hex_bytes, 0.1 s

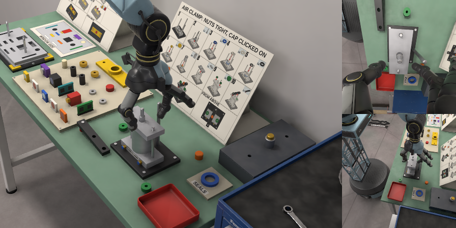R -33 827 1098, 0 100 0, 80 0 61, 67, tips 0 -46 175, 30 124 157, 0 44 178, -30 124 157. Base. Camera 981, 2 60 80, 100 -4 0

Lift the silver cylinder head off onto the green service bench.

8077FF8438008008008DC800800800800800800800800800800800800800800800
